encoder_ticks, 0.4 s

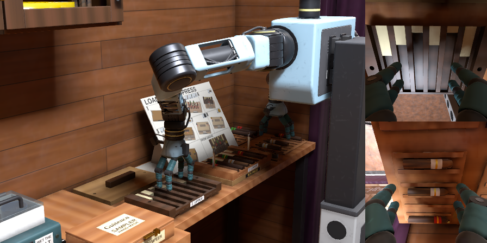R joints 64 86 -101 117 67 -63 39, 327 -389 55, -3 -7 -100, 100 -1 -3, 107, tips 19 -61 131, 19 62 131, -19 61 131, -19 -61 131. L joints 87 72 -125 124 -114 60 -31, 334 283 61, 0 0 -100, -1 -100 0, 86, tips 19 51 131, 19 -51 131, -19 -51 131, -19 52 131. Torso joints 864. Base. Camera -542 1417 617, 58 -78 -25, -80 -60 -1
2780,3021,901,3376,2815,1335,2491,107,19,-61,131,19,62,131,-19,61,131,-19,-61,131,3033,2865,631,3456,746,2733,1690,86,19,51,131,19,-51,131,-19,-51,131,-19,52,131,864,0,0,2048

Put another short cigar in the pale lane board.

2762,3030,900,3301,2851,1386,2405,107,19,-62,131,19,62,132,-19,61,131,-19,-62,131,3033,2865,631,3456,746,2733,1690,86,19,52,131,19,-52,131,-19,-51,131,-19,51,131,864,0,0,2048
